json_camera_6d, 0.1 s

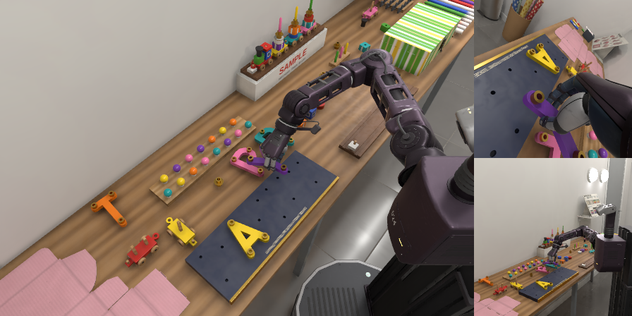R 116 19 1092, 0 60 80, -65 61 -46, 17, tips 13 23 105, 20 53 106, 6 53 105, -8 35 47, -18 35 43. Base. Camera 994, -1 -61 -79
{"arm": {"position": [0.116, 0.019, 1.092], "rotation": [0.763, 0.515, -0.391, -0.647, 0.608, -0.460], "gripper": 0.017, "thumb": [0.013, 0.023, 0.105], "index": [0.020, 0.053, 0.106], "middle": [0.006, 0.053, 0.105], "ring": [-0.008, 0.035, 0.047], "little": [-0.018, 0.035, 0.043]}, "base": [0.000, 0.000, 0.000]}

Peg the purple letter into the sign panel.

{"arm": {"position": [0.180, 0.010, 1.103], "rotation": [0.758, 0.515, -0.399, -0.652, 0.607, -0.455], "gripper": 0.002, "thumb": [0.015, 0.038, 0.101], "index": [0.018, 0.045, 0.103], "middle": [0.005, 0.048, 0.103], "ring": [-0.008, 0.035, 0.047], "little": [-0.018, 0.035, 0.043]}, "base": [0.000, 0.000, 0.000]}
